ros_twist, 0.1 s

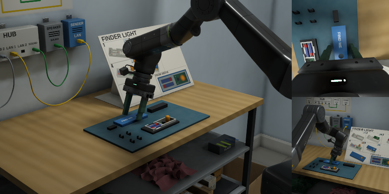R 703 227 30, -9 34 -94, 96 26 0, 60. Camera -533 878 602, 82 -47 -34, -50 -87 0

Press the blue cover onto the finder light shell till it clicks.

twist: {linear: {x: 0.003, y: 0.006, z: -0.011}, angular: {x: 0.00, y: 0.00, z: 0.00}}
gripper: {position: 0.060}
